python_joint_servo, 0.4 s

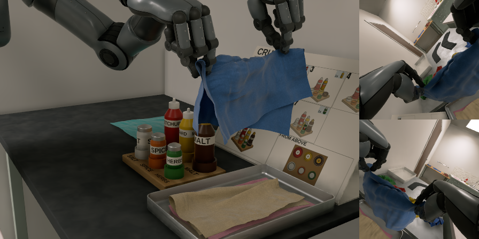R joints 94 50 -81 104 -130 87 -68, 591 -38 292, 30 7 -95, 83 -51 22, 0, tips 16 41 122, 24 53 123, 6 45 63, -14 43 56. L joints 44 20 -17 97 28 -78 -5, 699 105 316, 32 6 -95, -77 60 -22, 0, tips 16 -39 122, 24 -54 123, 6 -45 63, -14 -43 56. Torso joints 709. Base. Camera 749 -626 390, -29 91 -28, 95 31 1
right.servo_j([1.642, 0.865, -1.422, 1.822, -2.271, 1.521, -1.189])
right.gripper.move(0.000)
right.move_thumb(0.016, 0.041, 0.122)
right.move_index(0.024, 0.053, 0.123)
right.move_middle(0.006, 0.045, 0.063)
right.move_ring(-0.014, 0.043, 0.056)
left.servo_j([0.763, 0.353, -0.302, 1.698, 0.483, -1.358, -0.087])
left.gripper.move(0.000)
left.move_thumb(0.016, -0.039, 0.122)
left.move_index(0.024, -0.054, 0.123)
left.move_middle(0.006, -0.045, 0.063)
left.move_ring(-0.014, -0.043, 0.056)
torso.move(0.709)
base.move(0.000, 0.000, 0.000)

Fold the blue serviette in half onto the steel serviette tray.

right.servo_j([1.598, 0.831, -1.444, 1.726, -2.330, 1.456, -1.165])
right.move_thumb(0.019, 0.056, 0.116)
right.move_index(0.023, 0.040, 0.117)
right.move_ring(-0.013, 0.043, 0.056)
left.servo_j([0.832, 0.335, -0.336, 1.526, 0.489, -1.238, -0.150])
left.move_thumb(0.017, -0.045, 0.120)
left.move_index(0.024, -0.049, 0.121)
left.move_middle(0.006, -0.044, 0.064)
left.move_ring(-0.013, -0.042, 0.057)
